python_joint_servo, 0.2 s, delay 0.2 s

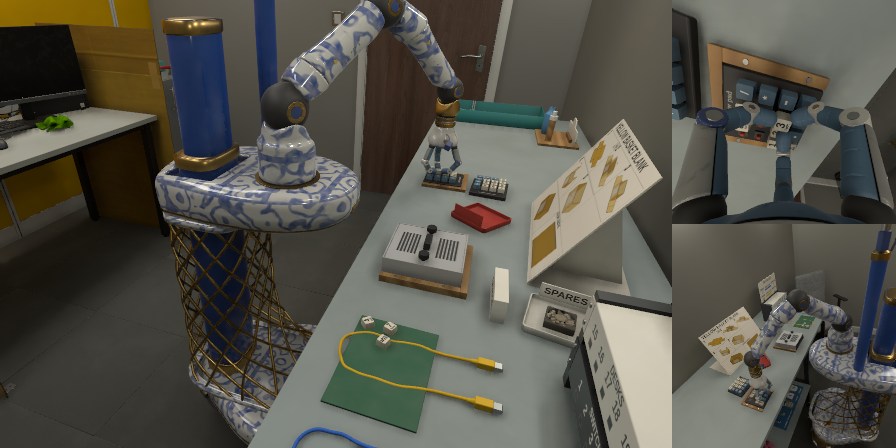R joints -54 46 -4 90 5 43 -118, 387 400 33, 0 0 -100, -97 24 0, 18, tips 0 -17 132, 15 8 133, -15 8 132. Torso joints 548. Base. Camera 492 -889 521, -28 83 -48, 94 33 2
arm.servo_j([-0.936, 0.807, -0.073, 1.579, 0.079, 0.758, -2.067])
arm.gripper.move(0.018)
arm.move_thumb(0.000, -0.017, 0.132)
arm.move_index(0.015, 0.008, 0.133)
arm.move_middle(-0.015, 0.008, 0.132)
torso.move(0.548)
base.move(0.000, 0.000, 0.000)

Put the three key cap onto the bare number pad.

arm.servo_j([-0.935, 0.816, -0.072, 1.579, 0.078, 0.749, -2.066])
arm.gripper.move(0.003)
arm.move_thumb(0.000, -0.016, 0.131)
arm.move_index(0.011, 0.007, 0.131)
arm.move_middle(-0.011, 0.006, 0.130)
